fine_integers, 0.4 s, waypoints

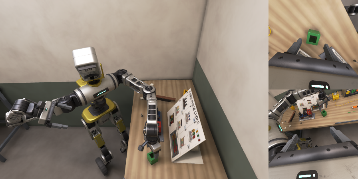R 246 -263 395, 38 72 -58, 83 -54 -13, 110. L 566 42 112, -1 0 -100, -98 20 1, 76. Base. Camera 916 -293 988, -63 45 -63, 63 77 -8
24553,-26347,39476,-21480,-10755,-10059,11000,56591,4239,11184,19808,-24339,-70,7589,0,0,0

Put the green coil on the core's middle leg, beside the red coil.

24547,-26355,39473,-21479,-10754,-10061,11000,56611,4470,6873,19853,-24312,-52,7589,-1,-1,-3
